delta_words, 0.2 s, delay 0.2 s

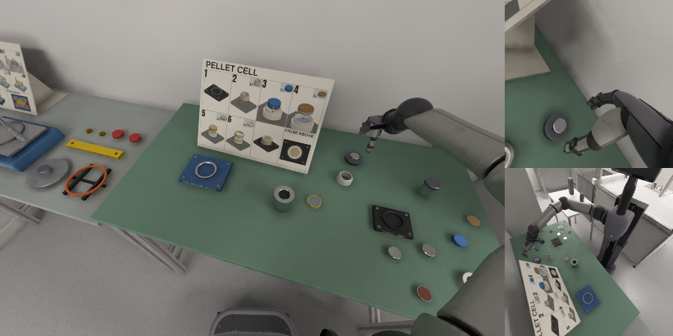R 364 476 488, 0 100 0, 13 0 99, 70, tips 13 -1 105, 20 80 105, 5 82 105, -9 34 55. Base. Camera 584, 0 79 62, 100 0 0

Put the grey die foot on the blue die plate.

R left 2 down 59 away 7 tipaway 0 open 1t500499500i500501500m500498500r500500500 B500500500
